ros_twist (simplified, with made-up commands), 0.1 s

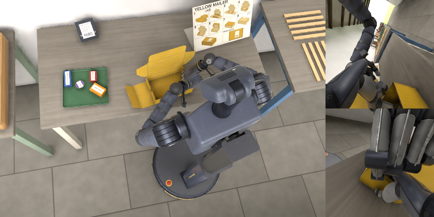R 408 -122 23, 1 4 -100, 7 100 4, 4, tips 15 39 122, 20 58 123, 4 58 123, -12 58 120, -27 60 109. L 359 -139 107, 44 -41 -80, 25 91 -33, 7, tips 17 -31 107, 18 -63 108, 6 -43 75, -10 -40 66, -22 -39 60. Base. Camera -159 426 1534, 29 -20 -94, -42 -90 6

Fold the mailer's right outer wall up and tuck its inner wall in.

right_twist: {linear: {x: 0.000, y: -0.001, z: -0.012}, angular: {x: 0.00, y: 0.00, z: 0.00}}
right_gripper: {position: 0.000}
right_thumb: {thumb_x: 0.030, thumb_y: 0.061, thumb_z: -0.040}
right_index: {index_x: 0.000, index_y: 0.000, index_z: 0.000}
right_middle: {middle_x: -0.010, middle_y: 0.020, middle_z: 0.010}
right_ring: {ring_x: 0.000, ring_y: 0.050, ring_z: 0.030}
right_little: {little_x: 0.000, little_y: 0.000, little_z: 0.000}
left_twist: {linear: {x: 0.002, y: 0.004, z: -0.050}, angular: {x: 0.00, y: 0.00, z: 0.00}}
left_gripper: {position: 0.007}
left_thumb: {thumb_x: 0.000, thumb_y: 0.000, thumb_z: 0.000}
left_index: {index_x: 0.000, index_y: 0.000, index_z: 0.000}
left_middle: {middle_x: 0.000, middle_y: 0.000, middle_z: 0.000}
left_ring: {ring_x: 0.000, ring_y: 0.000, ring_z: 0.000}
left_little: {little_x: 0.000, little_y: 0.000, little_z: 0.000}
cmd_vel: {linear: {x: 0.000, y: 0.000}, angular: {z: 0.00}}
